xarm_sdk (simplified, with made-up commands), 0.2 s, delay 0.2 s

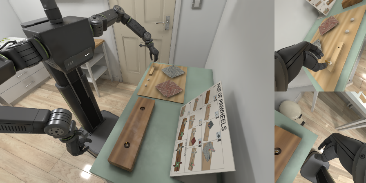R 435 -294 905, -1 60 -80, 1 -80 -60, 8, tips 12 25 105, 13 54 105, 5 37 62, -8 34 56, -18 33 50. L 314 561 862, 0 0 -100, -96 29 0, 22, tips 13 -22 104, 20 -57 105, 6 -56 105, -8 -34 56, -18 -33 50. Base. Camera 782 -376 1438, -43 60 -67, 84 54 -6
right.set_servo_cartesian([435.0, -293.9, 905.0, -142.9, 0.2, 0.7])
right.set_gripper_position(84)
right.move_thumb(12.4, 24.8, 104.6)
right.move_index(13.0, 53.6, 105.4)
right.move_middle(5.2, 37.0, 62.3)
right.move_ring(-8.0, 34.1, 55.8)
right.move_little(-17.9, 32.7, 49.8)
left.set_servo_cartesian([314.1, 561.1, 862.2, 180.0, 0.2, -106.7])
left.set_gripper_position(230)
left.move_thumb(12.8, -22.1, 104.2)
left.move_index(19.5, -56.9, 105.3)
left.move_middle(5.8, -56.2, 105.4)
left.move_ring(-8.0, -34.0, 55.6)
left.move_little(-17.6, -32.9, 50.4)
base.move(0.0, 0.0, 0.0)

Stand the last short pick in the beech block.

right.set_servo_cartesian([435.2, -293.7, 905.0, -142.9, 0.2, 0.7])
right.move_thumb(12.4, 24.6, 104.9)
right.move_index(12.4, 53.4, 105.8)
right.move_middle(5.2, 36.9, 62.1)
right.move_ring(-8.0, 34.1, 55.9)
right.move_little(-17.8, 32.7, 49.6)
left.set_servo_cartesian([316.8, 558.5, 848.6, 179.9, 0.1, -106.8])
left.set_gripper_position(233)
left.move_thumb(12.0, -22.3, 104.2)
left.move_index(19.6, -56.2, 105.3)
left.move_ring(-8.1, -34.0, 55.0)
left.move_little(-17.4, -32.9, 50.5)
base.move(0.0, 0.2, 0.0)
